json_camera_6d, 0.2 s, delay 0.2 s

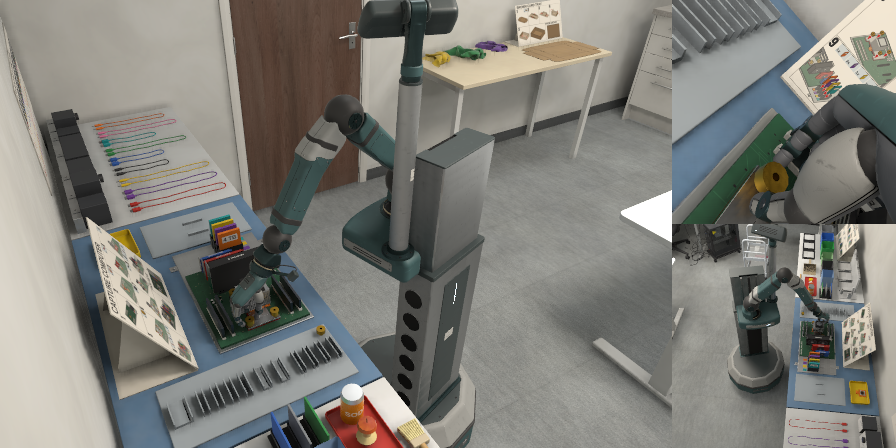R -232 254 1424, 1 82 57, -81 34 -48, 15, tips 15 25 125, 15 68 126, 6 43 73. Base. Camera 1064, -1 -82 -57
{"arm": {"position": [-0.232, 0.254, 1.424], "rotation": [0.588, 0.457, -0.667, -0.809, 0.342, -0.478], "gripper": 0.015, "thumb": [0.015, 0.025, 0.125], "index": [0.015, 0.068, 0.126], "middle": [0.006, 0.043, 0.073]}, "base": [0.000, 0.000, 0.000]}

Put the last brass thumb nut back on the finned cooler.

{"arm": {"position": [-0.224, 0.234, 1.409], "rotation": [0.591, 0.456, -0.665, -0.807, 0.344, -0.481], "gripper": 0.021, "thumb": [0.016, 0.021, 0.125], "index": [0.015, 0.072, 0.126], "middle": [0.006, 0.044, 0.074]}, "base": [0.000, 0.000, 0.000]}
